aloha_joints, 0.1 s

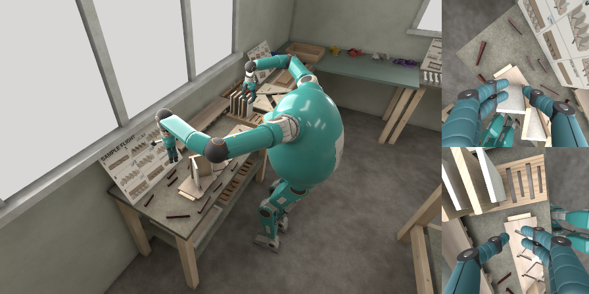R joints 80 76 -57 119 95 -92 -110, 411 -248 220, 0 1 -100, -99 16 0, 19, tips 0 -19 145, 12 17 146, -12 17 146. L joints 77 91 -59 88 -81 92 -20, 466 474 252, -1 1 -100, 80 -60 -1, 22, tips 0 20 145, 12 -19 146, -12 -19 146. Torso joints 464. Base. Camera -186 1093 1064, 39 -65 -65, -86 -51 -1
[1.349, 1.589, -1.024, 1.533, -1.418, 1.613, -0.345, 0.17, 0.000, 0.020, 0.145, 0.012, -0.019, 0.146, -0.012, -0.019, 0.146, 1.402, 1.334, -1.002, 2.074, 1.655, -1.605, -1.918, 0.15, 0.000, -0.019, 0.145, 0.012, 0.017, 0.146, -0.012, 0.017, 0.146, 0.464, 0.000, 0.000, 0.000]

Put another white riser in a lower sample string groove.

[1.349, 1.588, -1.024, 1.533, -1.419, 1.613, -0.345, 0.18, 0.000, 0.020, 0.145, 0.012, -0.019, 0.146, -0.012, -0.019, 0.146, 1.359, 1.411, -0.984, 2.056, 1.661, -1.585, -2.050, 0.15, 0.000, -0.019, 0.145, 0.012, 0.018, 0.146, -0.012, 0.018, 0.146, 0.464, 0.000, 0.000, 0.000]
